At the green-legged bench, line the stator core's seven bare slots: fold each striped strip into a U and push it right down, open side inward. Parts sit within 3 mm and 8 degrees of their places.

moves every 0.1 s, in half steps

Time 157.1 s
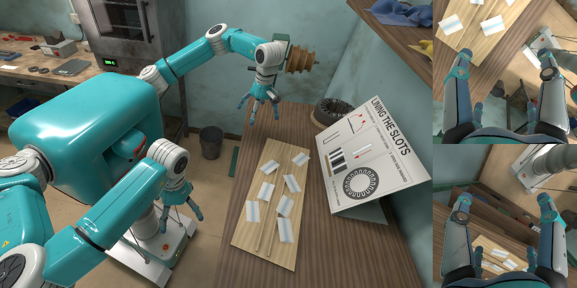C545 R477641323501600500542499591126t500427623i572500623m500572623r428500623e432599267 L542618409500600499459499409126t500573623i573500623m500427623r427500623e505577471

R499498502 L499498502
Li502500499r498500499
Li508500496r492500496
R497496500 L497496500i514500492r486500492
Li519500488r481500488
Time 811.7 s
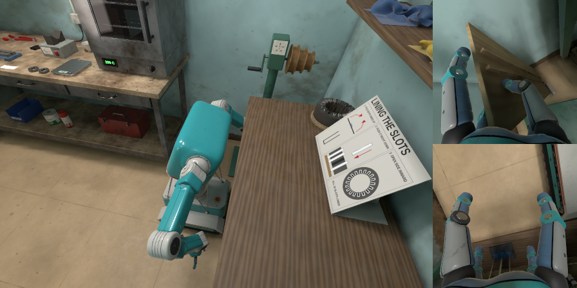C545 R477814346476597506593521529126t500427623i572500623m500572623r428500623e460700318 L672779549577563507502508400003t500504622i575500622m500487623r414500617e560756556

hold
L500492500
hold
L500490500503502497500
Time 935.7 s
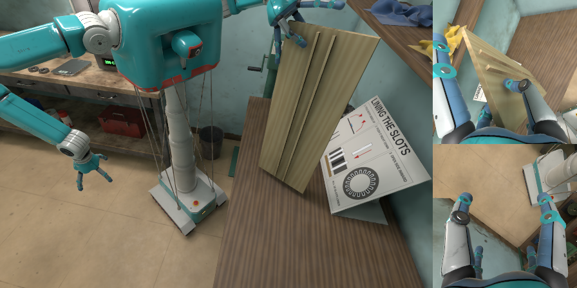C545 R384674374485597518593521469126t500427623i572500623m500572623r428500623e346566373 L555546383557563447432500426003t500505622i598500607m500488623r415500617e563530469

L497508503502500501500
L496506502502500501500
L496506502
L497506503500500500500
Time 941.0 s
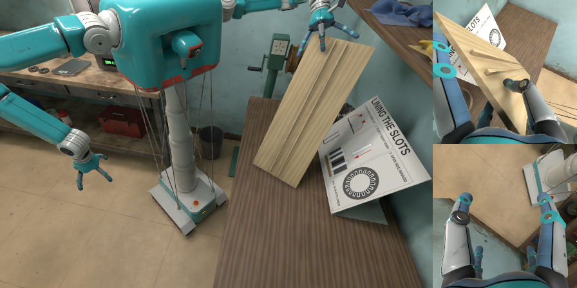C545 R384673375485597518593520469126t500427623i572500623m500572623r428500623e346566373 L595569437512572432449445433003t500505622i598500607m500489622r421500621e584552542

L499512507501500506500
L503520515499500507500
L503524521496500507500
L503524521496500507500
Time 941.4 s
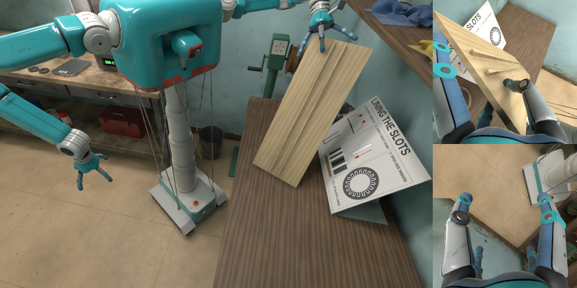C545 R384673375485597518593520469126t500427623i572500623m500572623r428500623e346566373 L597571441510571431452443434003t500505622i598500607m500489622r421500621e582553547

L503526518496502507500
L503524515496502507500
L498518509
hold
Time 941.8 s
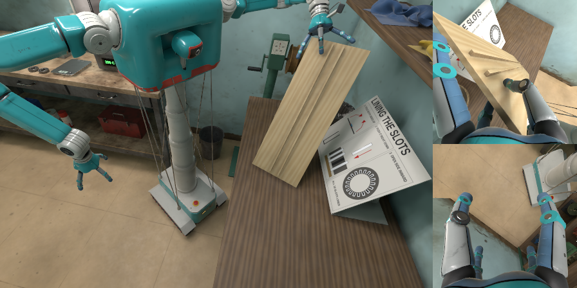C545 R384673375485597518593520469126t500427623i572500623m500572623r428500623e346566373 L599574445508570429454439436003t500505622i598500607m500489622r421500621e580553552

hold
hold
L495508493
Le506524489
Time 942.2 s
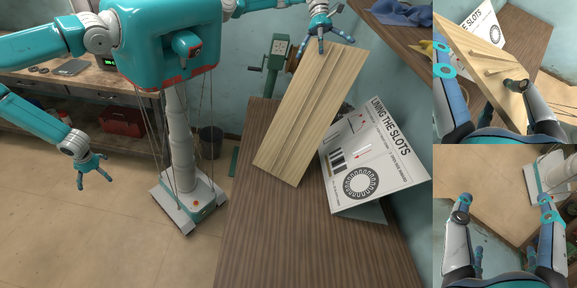C545 R384673375485597518593520469126t500427623i572500623m500572623r428500623e346566373 L599574445508570429454439436003t500505622i598500607m500489622r421500621e580553552

Le508540484
Le508548481
Re500500500 L494506492e509562476
Le510580469
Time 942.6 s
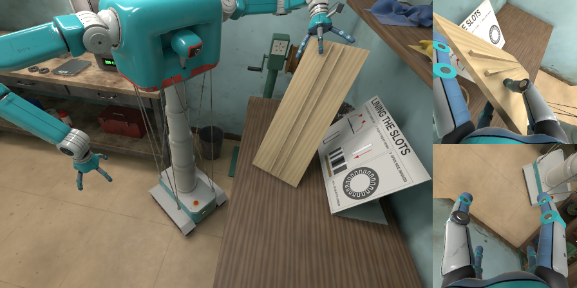C545 R384674375485597518593520469126t500427623i572500623m500572623r428500623e346566373 L598574445508569428454439436003t500505622i598500607m500489622r421500621e581560550

Le505554478
hold
L495506493
hold
hold
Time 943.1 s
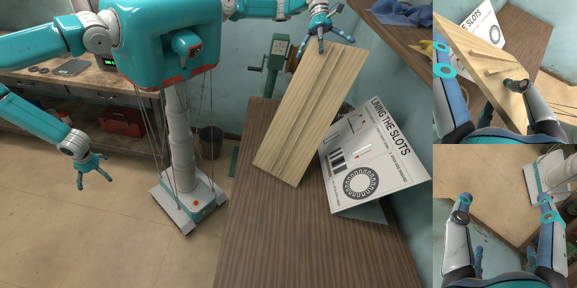C545 R384673375485597518593520469126t500427623i572500623m500572623r428500623e347566373 L598574445508570429454439436003t500505622i598500607m500489622r421500621e581566548

L500506500500500503500
L503506505499498502500
L507508511497498503500
L507510516496498505500
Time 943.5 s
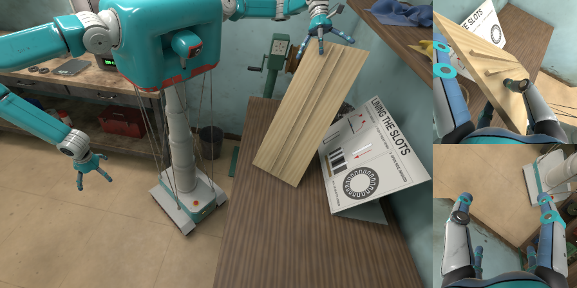C545 R384674374485597518593520469126t500427623i572500623m500572623r428500623e347566373 L600576447508569428455438436003t500505622i598500607m500489622r421500621e580566551

L509514523495498506500
L510516529493500505500
L508516530493498505500
L506518531495498506500
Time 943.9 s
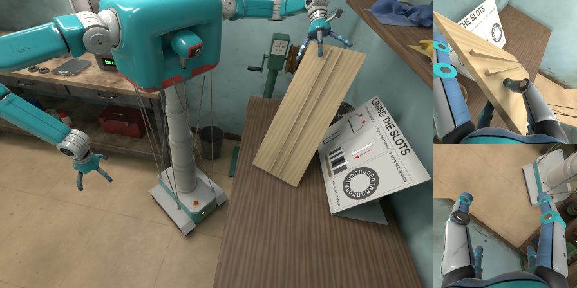C545 R384674374485597518593521469126t500427623i572500623m500572623r428500623e347566373 L602580452506566425459433438003t500505622i598500607m500488622r421500621e577568557

L504518532495498506500
L503522531494498508500
L503522528492496506500
L503522528493496505500
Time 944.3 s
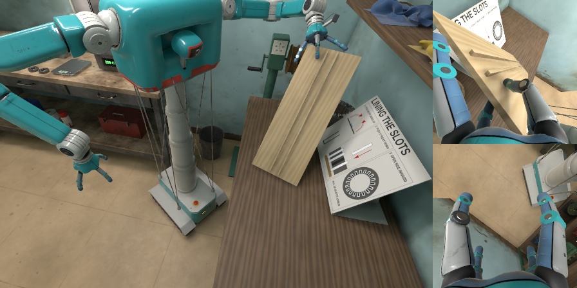C545 R384674374485597518593521469126t500427623i572500623m500572623r428500623e347566373 L603585459505562422463429441003t500505622i598500607m500488622r421500621e573571564

L500524528495498506500
L500524528495498506500
L500524528493496505500
L498524527493496505500
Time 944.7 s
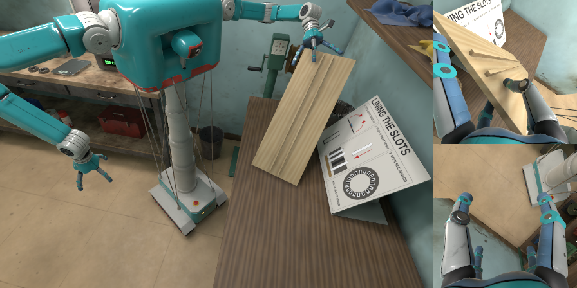C545 R384674374485597518593521469126t500427623i572500623m500572623r428500623e347566373 L604591464505559419467425443003t500505622i598500607m500488622r421500621e568575570

L495524527493498505500
L494524526493496505500
L492524525493496505500
L490526525493496505500
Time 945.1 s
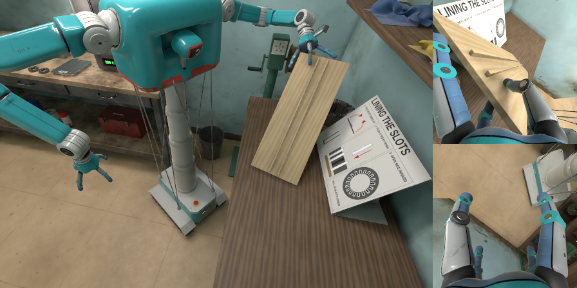C545 R384674374485597518593520469126t500427623i572500623m500572623r428500623e347566373 L603597470505555417472421446003t500505622i598500607m500488622r421500621e562581575

L488526524493496505500
L488524524493496505500
L486524523495496503500
L484524523495494503500
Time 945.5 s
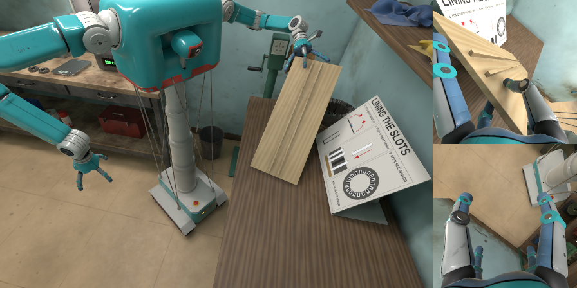C545 R384674374485597518593520469126t500427623i572500623m500572623r428500623e347566373 L601603475507551414476417449003t500505622i598500607m500488622r421500621e555586579

L484524523495494503500
L482522522493496505500
L483518520495496503500
L484514516496496502500
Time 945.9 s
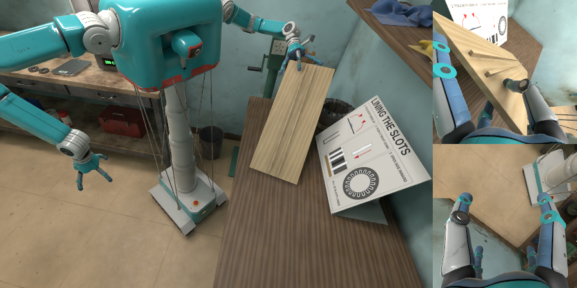C545 R384674374485597518593520469126t500427623i572500623m500572623r428500623e347566373 L598609480509547412480415452003t500505622i598500607m500488622r421500621e548591583

L488510511496498502500
L492506509
hold
L499498502500500500500
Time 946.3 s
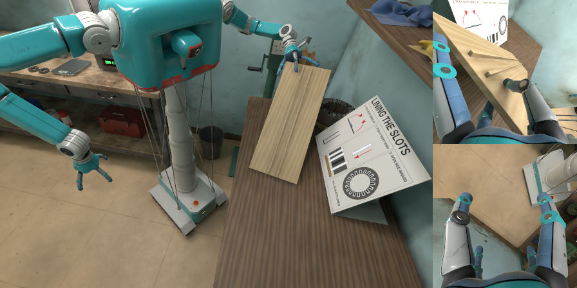C545 R384674374485597518593520469126t500427623i572500623m500572623r428500623e347566373 L596611482510546412481414453003t500505622i598500607m500488622r421500621e544593584

hold
hold
L495500503499498502500
L489506507
L485512511496498502500
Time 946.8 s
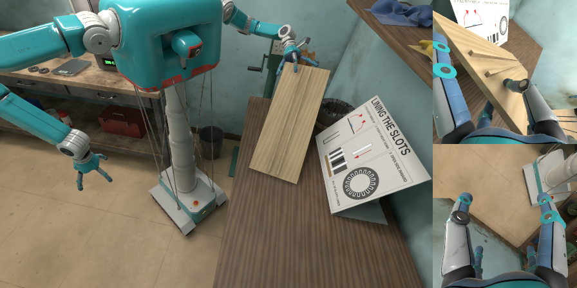C545 R384674374485597518593520469126t500427623i572500623m500572623r428500623e347566373 L595612482511545412482413453003t500505622i598500607m500488622r421500621e543594585

L481514513496496502500
L476520516495494503500
L472524518493492502500
L469524518493492502500
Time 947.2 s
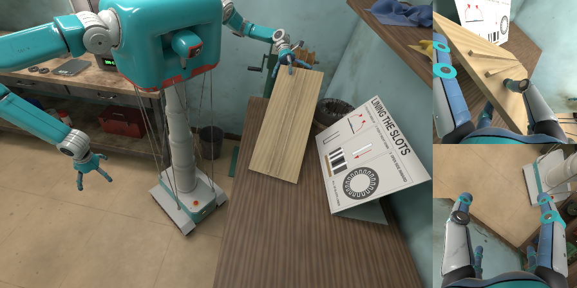C545 R384674374485597518593521469126t500427623i572500623m500572623r428500623e347566373 L592616485514542410485411456003t500505622i598500607m500488622r421500621e534598587

L468524517493494502500
L469526516493494502500
L467526514495492503500
L467524514495492503500
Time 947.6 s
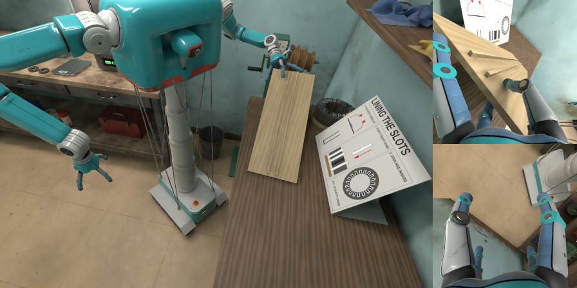C545 R384674374485597518593520469126t500427623i572500623m500572623r428500623e347566373 L585622489519538409489409460003t500505622i598500607m500488622r421500621e523602589

L466524513493494502500
L466526513493494502500
L467526512493492502500
L467524512493492502500
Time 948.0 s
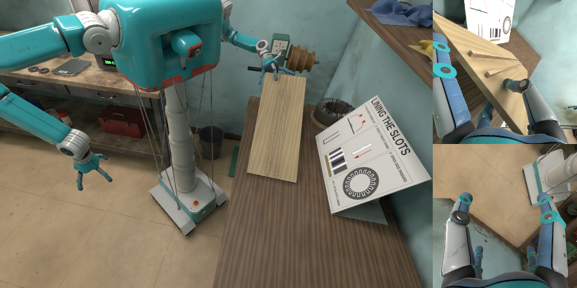C545 R384674374485597518593520469126t500427623i572500623m500572623r428500623e347566373 L578630492524534409493407464003t500505622i598500607m500488622r421500621e510606589

L465524510493494502500
L467524509493494502500
L465524507493492502500
L465526507493492502500
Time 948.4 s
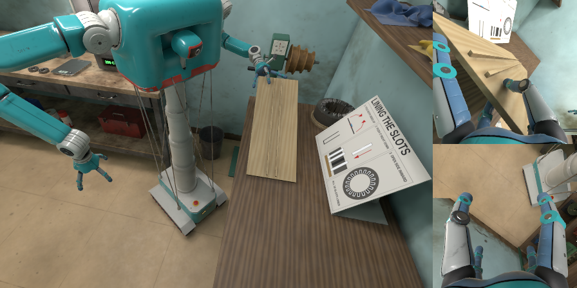C545 R384674374485597518593520469126t500427623i572500623m500572623r428500623e347566373 L570636494529529409496405468003t500505622i598500607m500488622r421500621e497609586

L465524507494494501500
L464526506494494501500
L465526505492492501500
L466526503492492501500
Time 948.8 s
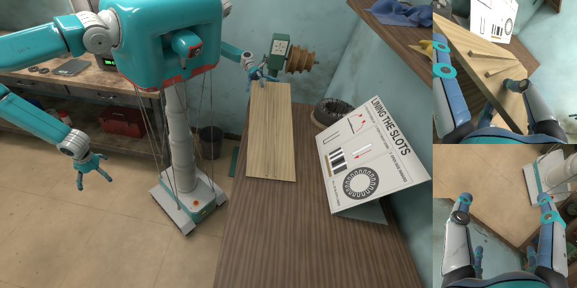C545 R384674374485597518593520469126t500427623i572500623m500572623r428500623e347566373 L563642496534525409499404473003t500505622i598500607m500488622r421500621e484612581

L466524503494494501500
L465526502494494501500
L465526502493494502500
L466526500492494501500
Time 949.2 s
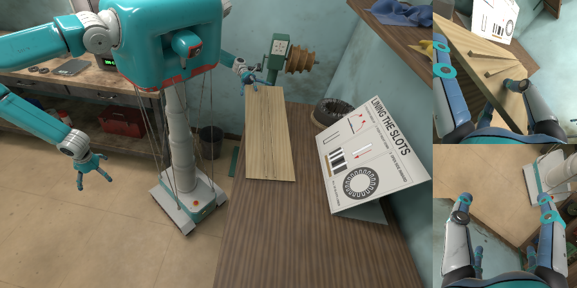C545 R384674374485597518593520469126t500427623i572500623m500572623r428500623e347566373 L556648496539521410500403477003t500505622i598500607m500488622r421500621e473613574

L466526500493492499500
L466526500493492499500
L466526500494494501500
L467528499494494501500
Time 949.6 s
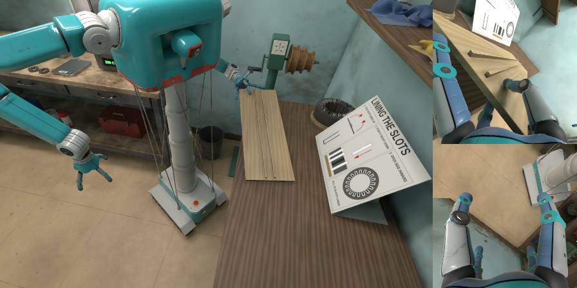C545 R384674374485597518593520469126t500427623i572500623m500572623r428500623e347566373 L548655496544516412501402482003t500505622i598500607m500488622r421500621e463614565

L467528499492494501500
L471524497493494499500
L477518499496496499500
L483512499497498500500
